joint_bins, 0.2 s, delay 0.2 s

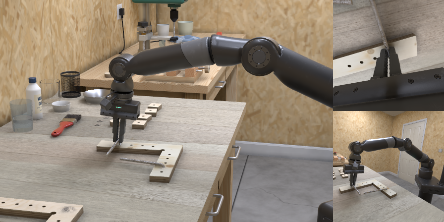R joints -38 61 8 43 -7 71 -95, 660 528 894, 8 7 -99, 66 75 10, 7. Camera -787 1224 1454, 82 -49 -28, -51 -86 0

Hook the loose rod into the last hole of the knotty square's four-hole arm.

128 129 128 129 128 126 128 1
